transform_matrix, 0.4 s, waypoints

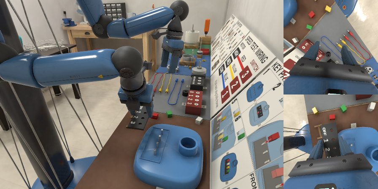R 455 -14 105, -2 41 -91, 100 4 0, 51. L 489 251 166, -14 -10 -98, -59 81 0, 72. Base. Camera 626 -473 443, -30 82 -49, 95 32 -5
right matrix: -0.032 0.999 -0.020 0.455 0.909 0.038 0.415 -0.014 0.415 -0.005 -0.910 0.105; gripper: 0.051
left matrix: -0.795 -0.589 -0.141 0.489 -0.581 0.808 -0.100 0.251 0.173 0.002 -0.985 0.166; gripper: 0.072
base: 0.000 0.000 0.000

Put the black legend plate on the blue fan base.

right matrix: -0.002 1.000 0.000 0.506 0.911 0.002 0.412 -0.063 0.412 0.001 -0.911 0.098; gripper: 0.040
left matrix: -0.427 -0.894 -0.137 0.477 -0.851 0.448 -0.273 0.166 0.306 -0.001 -0.952 0.126; gripper: 0.039
base: 0.001 0.000 0.001
